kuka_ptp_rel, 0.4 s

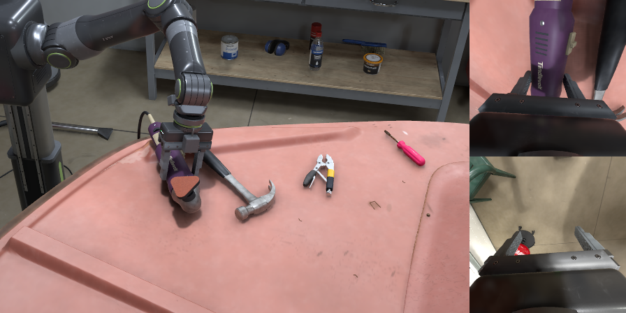R joints 49 11 68 14 -116 8, 642 -234 1126, 0 0 -100, 0 100 0, 110. L joints -22 120 73 137 -70 6, 437 634 1343, 20 -13 -97, -48 85 -21, 65. Torso joints 935. Camera 1606 914 2316, -79 -10 -61, -16 99 3

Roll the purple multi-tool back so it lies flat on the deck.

R: PTP_REL {A1 -0.06, A2 -0.02, A3 0.21, A4 -0.02, A5 -0.11, A6 0.03}
L: PTP_REL {A1 -1.67, A2 4.43, A3 3.94, A4 -5.56, A5 2.02, A6 4.99}
L: GRIP(55.2)
